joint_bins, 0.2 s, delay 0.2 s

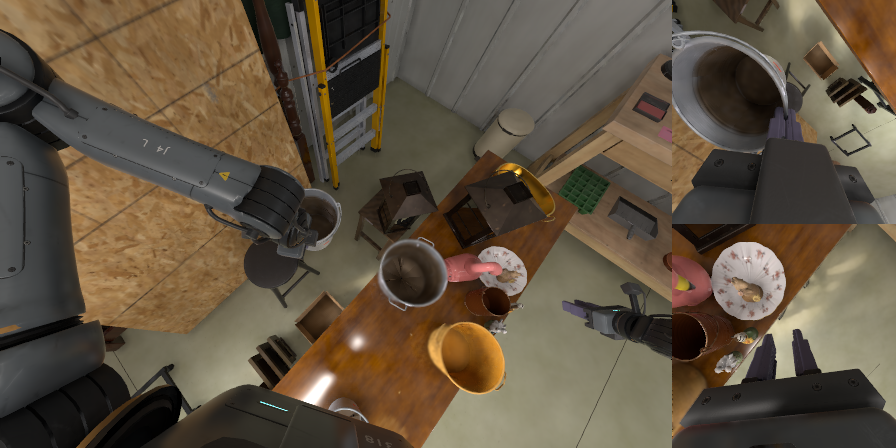R joints 21 79 -46 68 -45 9 -125, 423 -662 933, 35 8 -93, 34 -94 5, 26. L joints 109 32 -116 134 -69 -6 103, 357 141 1099, 14 1 -99, -99 -8 -14, 4. Torso joints 560. Base. Camera 214 15 1667, 35 10 -93, 26 -96 0

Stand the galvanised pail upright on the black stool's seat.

128 128 128 128 128 128 128 71 116 141 117 124 132 112 127 1 128 128 128 128
